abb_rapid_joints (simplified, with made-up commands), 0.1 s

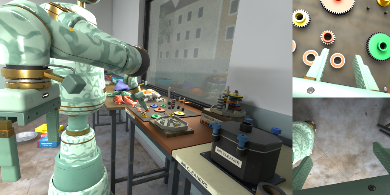R joints 70 15 97 117 67 123 6, 140 -580 166, 0 0 -100, 0 -100 0, 110. L joints 49 39 -90 122 56 -116 -34, 368 171 49, 46 19 -87, 37 -93 0, 44. Torso joints 442. Base. Camera 322 -858 338, 5 98 -21, 100 -4 6
T_ROB_R: MoveAbsJ [70.3,14.5,96.8,117.4,67.2,123.2,5.6], v10, fine, tool0;
T_ROB_R: g_MoveTo 110.0;
T_ROB_L: MoveAbsJ [49.0,38.8,-90.0,122.1,56.2,-115.8,-34.3], v10, fine, tool0;
T_ROB_L: g_MoveTo 44.5;
Set_torso [441.8];
Set_base [0.0,0.0,0.0];

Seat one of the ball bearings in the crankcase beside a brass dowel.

T_ROB_R: MoveAbsJ [70.3,14.5,96.8,117.4,67.3,123.2,5.6], v10, fine, tool0;
T_ROB_L: MoveAbsJ [48.1,38.7,-90.9,120.4,53.7,-113.5,-35.1], v100, fine, tool0;
Set_base [0.1,-0.1,0.0];
